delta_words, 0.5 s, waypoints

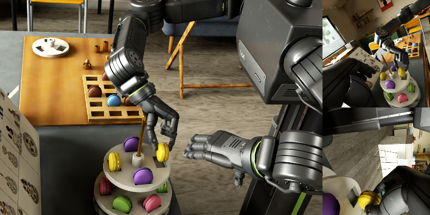R 96 635 760, 10 75 -65, 98 4 19, 11, tips 13 22 105, 12 54 106, 6 37 54, -9 36 48, -18 35 44. L 174 506 573, -4 93 36, 78 25 -57, 81, tips 13 10 103, 18 -89 104, 3 -90 105, -11 -90 102, -24 -88 86. Base. Camera 804, 8 57 82, 99 -14 0

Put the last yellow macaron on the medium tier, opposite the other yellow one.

R left 4 down 23 away 2 ccw 3 tipright 1 close 11t500506499i501493498m500500503r500499502l501499502 L right 0 tipaway 0 B500500500
